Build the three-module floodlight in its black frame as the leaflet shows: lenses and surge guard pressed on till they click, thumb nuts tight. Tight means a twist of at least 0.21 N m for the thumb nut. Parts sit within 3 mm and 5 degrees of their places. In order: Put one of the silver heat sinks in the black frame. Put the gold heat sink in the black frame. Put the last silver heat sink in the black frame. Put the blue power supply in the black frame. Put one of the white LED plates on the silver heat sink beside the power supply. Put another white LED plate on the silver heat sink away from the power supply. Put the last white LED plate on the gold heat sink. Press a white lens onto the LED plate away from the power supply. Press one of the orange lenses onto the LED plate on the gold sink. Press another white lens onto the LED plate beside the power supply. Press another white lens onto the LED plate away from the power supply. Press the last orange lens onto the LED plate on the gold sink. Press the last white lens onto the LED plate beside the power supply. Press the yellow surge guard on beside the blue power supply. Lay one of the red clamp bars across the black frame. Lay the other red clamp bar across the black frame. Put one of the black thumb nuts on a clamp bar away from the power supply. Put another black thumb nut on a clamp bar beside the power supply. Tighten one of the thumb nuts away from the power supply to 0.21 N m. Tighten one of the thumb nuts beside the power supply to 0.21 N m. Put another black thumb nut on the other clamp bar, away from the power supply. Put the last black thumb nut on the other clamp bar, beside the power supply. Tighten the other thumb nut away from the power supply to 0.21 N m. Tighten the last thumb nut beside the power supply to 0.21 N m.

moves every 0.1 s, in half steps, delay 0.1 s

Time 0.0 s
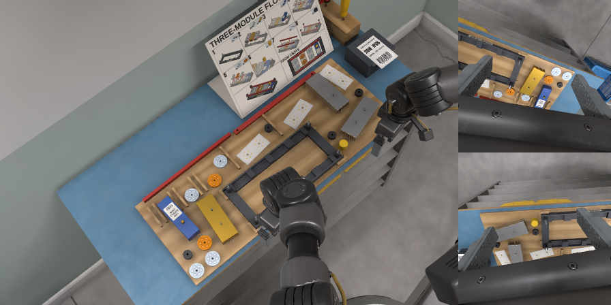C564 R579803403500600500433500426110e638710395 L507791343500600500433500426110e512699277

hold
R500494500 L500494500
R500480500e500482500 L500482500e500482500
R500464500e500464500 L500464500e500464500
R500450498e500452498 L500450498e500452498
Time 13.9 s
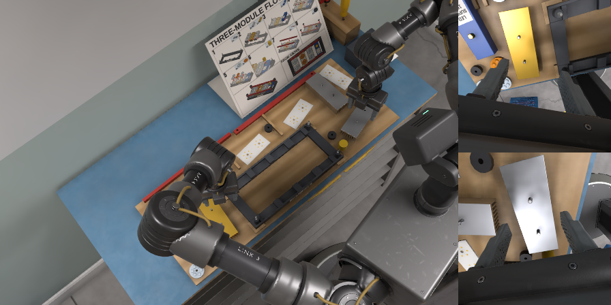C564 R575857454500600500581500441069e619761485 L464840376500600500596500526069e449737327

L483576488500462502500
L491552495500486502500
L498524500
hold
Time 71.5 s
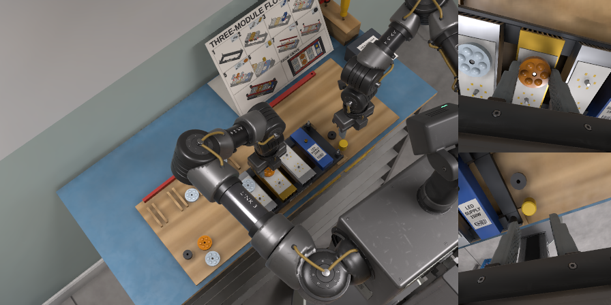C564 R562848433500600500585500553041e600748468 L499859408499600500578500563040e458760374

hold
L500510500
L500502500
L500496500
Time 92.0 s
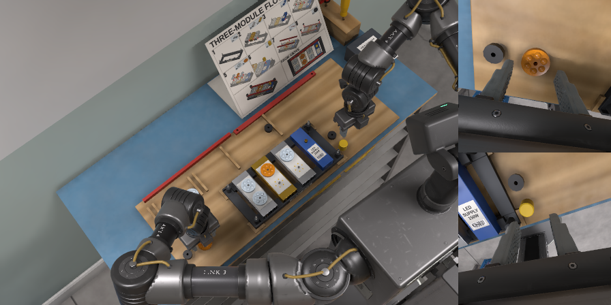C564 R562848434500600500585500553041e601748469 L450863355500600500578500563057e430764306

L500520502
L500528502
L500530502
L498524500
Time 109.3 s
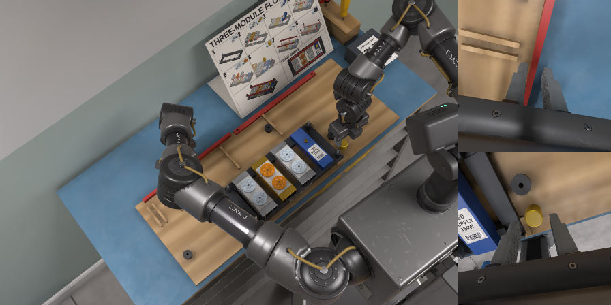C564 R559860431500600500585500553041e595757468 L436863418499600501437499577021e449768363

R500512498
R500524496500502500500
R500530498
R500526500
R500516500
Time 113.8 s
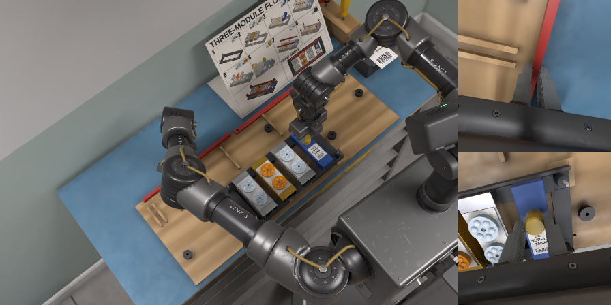C564 R530855432500600500577500563026e576754457 L436868418500600500436500577010e450772364

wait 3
R500502500 L502482500
R500506500500500500512 L504464502
L519444514504500504500
R500498500 L543440526509500507500
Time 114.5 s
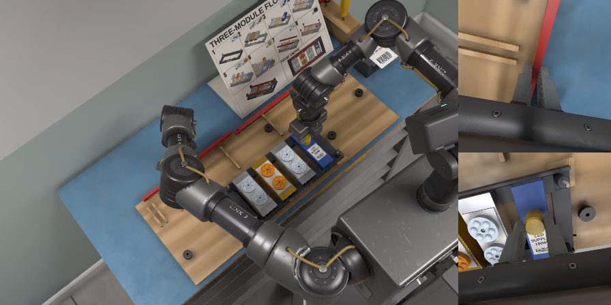C564 R530855432500600500577500563026e576754457 L436865418500600500436500577010e449770364

L567454544519500514500
R502496500 L582480554526500522500
R502484504 L590496557530502523500
R501466512500504500500e508468501 L586498556531502525500e516504525
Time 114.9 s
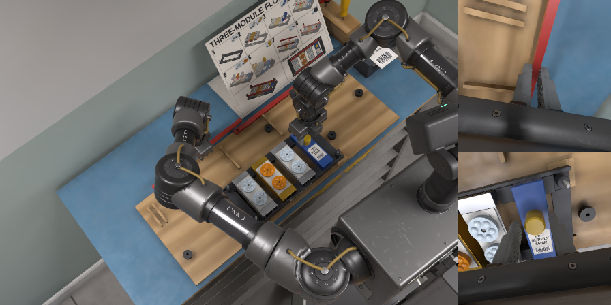C564 R530855432500600500577500563038e576754457 L447857426490599511437485576010e448764362

R502450538500526500500 L582496554531502525500e525506534
R504446564500552500491 L580494552531500525500e533508545
R505458590500576500500 L580496552530500523500e541512550
R506474606500590500500 L577500551528502521500
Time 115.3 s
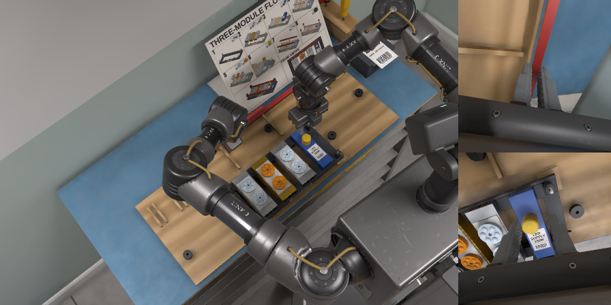C564 R530846439500600500587500549038e581748459 L464856436473591532443458570010e453766369

R507490610500594500500 L564512540522502518500
R507496610500594500500 L549524529517500514500
R503500610502586500500 L532526521513500511500
R503504610502582500500 L521524514509500507500
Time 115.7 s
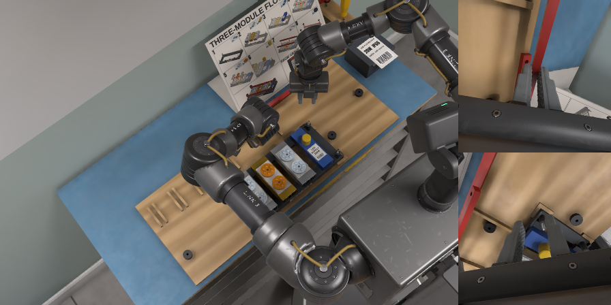C564 R532843461500600500599500487029e588749463 L477858445462580546449440562010e463771378

R504510604502582500500 L511514507
R505516594500580500500
R505522568502562500500
R502522538502538500500
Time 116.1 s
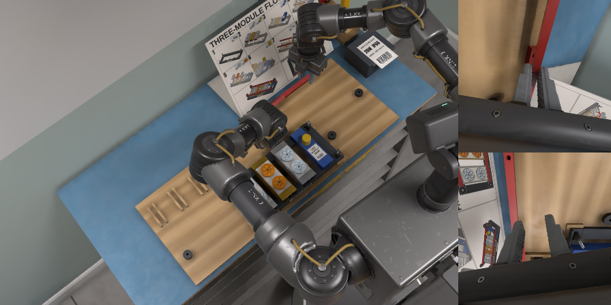C564 R533845482500600499575500434029e588756464 L480862447460577549451436560010e466775380

R499514514502516500500
R498506504 L500498498
hold
hold
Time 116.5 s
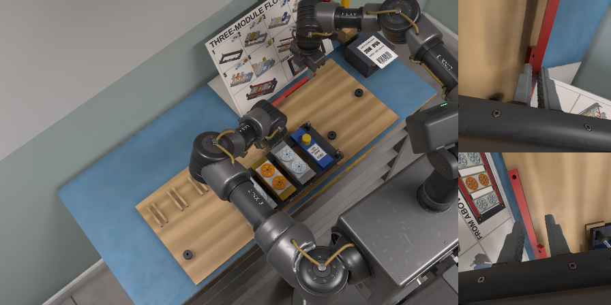C564 R533848487500600500563500422029e586759463 L480862447460577549451436560010e466775380

hold
L500508498500500502500
L500514498
L500518498502500502500
L500514500
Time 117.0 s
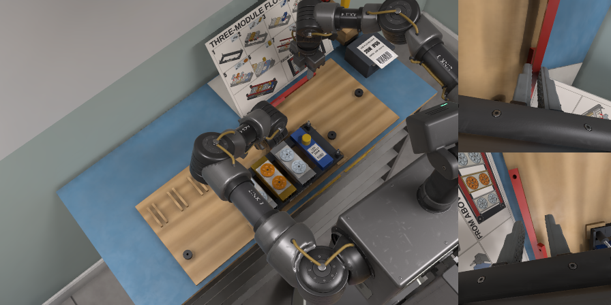C564 R533848487500600500563500422029e586759463 L480863447459577549452436560010e466776380

L500510498
hold
hold
R500500500
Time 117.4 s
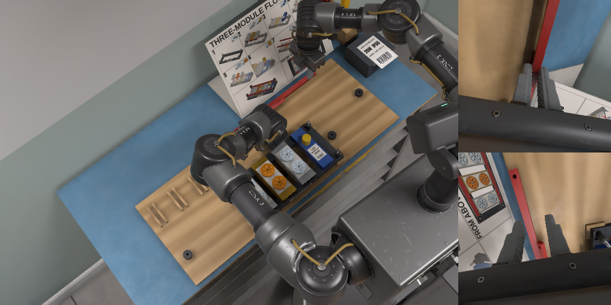C564 R533848487500600500563500422029e586759463 L480865447459576550452435559010e466778380

hold
R496492496 L500502500498500500522
R487478489 L500500500
R465472471
R441476450e453480468
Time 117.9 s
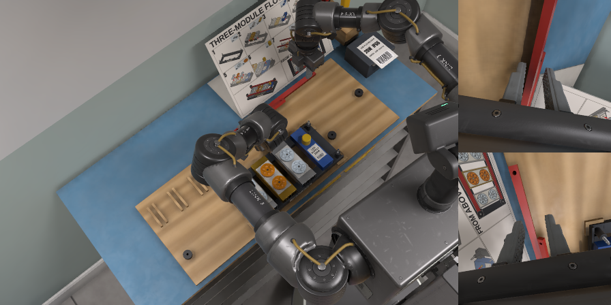C564 R532846486500600500563500422029e585758463 L480865447459576550452435559025e467778380

R421494435e433488452 L504492496e498490502
R417518432e424506445 L509480487e498480504
R430546443 L511468485
R456570462 L505464489500500500500
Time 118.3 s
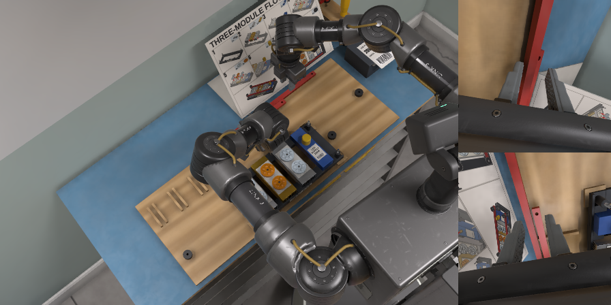C564 R516846473500600500563500422029e573756455 L481863445459576550452435559032e467776381

R478574484 L487456489495500494497
R493562495 L466446477485500487500
R498538500 L440450458472500479500
L424470441459500468500
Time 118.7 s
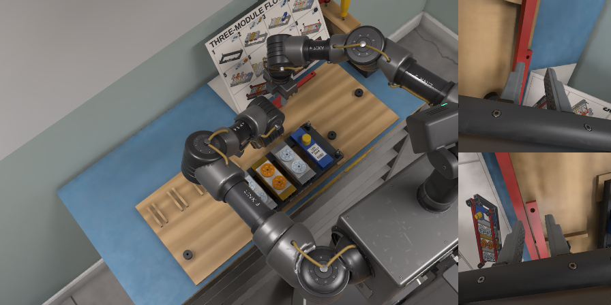C564 R512859470500600500563499422029e565767448 L477853442463581545449442564029e462769378

L415490430452500461500
L413504430452500459500e457480448
L419520436456500462500e477494472
L428536445461500468500
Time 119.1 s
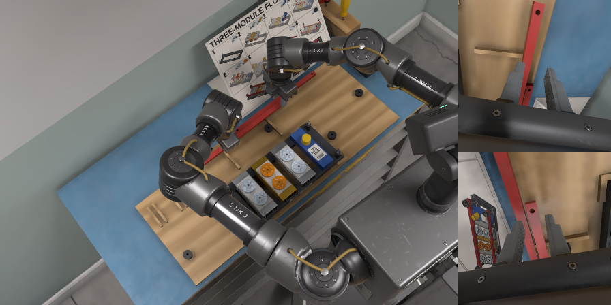C564 R511860470500600500563500422029e565768448 L460852428487598516439479576029e450762366

R500500500 L450544459472500477500
L473544474485500487500
L489528491
L498514498
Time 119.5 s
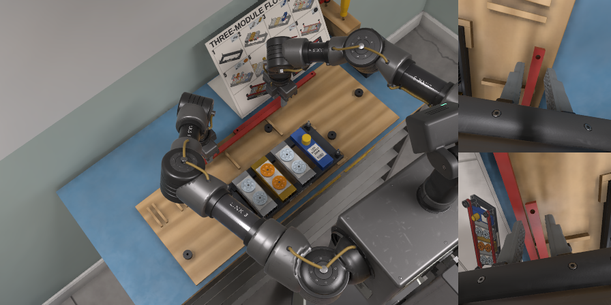C564 R511860470500600500563500422029e565768448 L451860421501600499438501578029e451766366

hold
hold
hold
R500512500500502502500 L498510500502500502500
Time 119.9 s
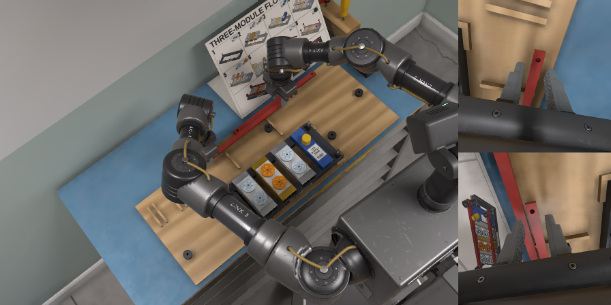C564 R511860470500600500563500422029e565768448 L451861421501600499437501578029e451767366

R500524502 L496520502
R502530502 L498526502
R500524502 L500522502
R500518500 L500516500
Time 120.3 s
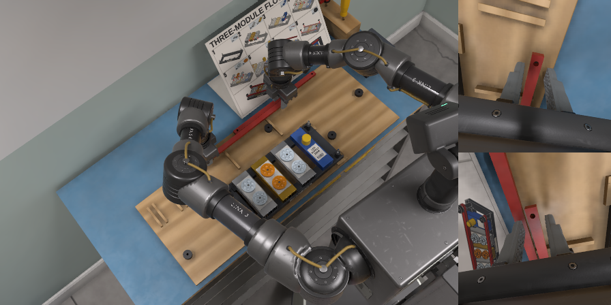C564 R511865470499600500562500422029e565771448 L451865422500600500438500578029e451769366

R500508500500500500471 L500508500500498502471
R500502500
R500502500 L502502500500500500500
hold
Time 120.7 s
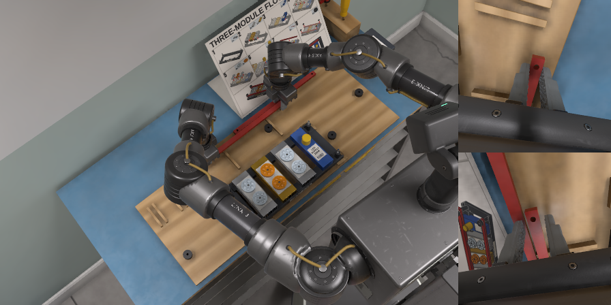C564 R511866470499600500562500422021e564773447 L451866422499600500437500578016e452771367

hold
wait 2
R500486500 L500484500
R500466500 L500466500
R502438500 L502438500
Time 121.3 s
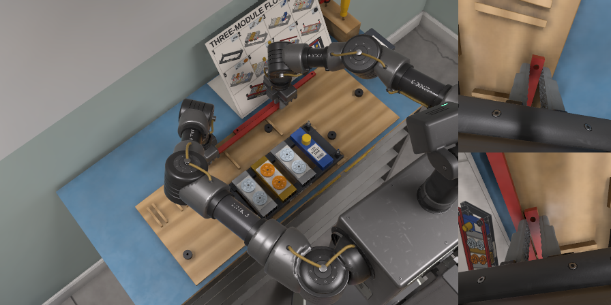C564 R511866470500600500562500422015e564773447 L451866421499600500437500578015e451771367

R507420493 L507420493
R520420476 L520418476e481428474
R536434456 L538432456e474432458
R550460439e561458546 L552460437e469458449
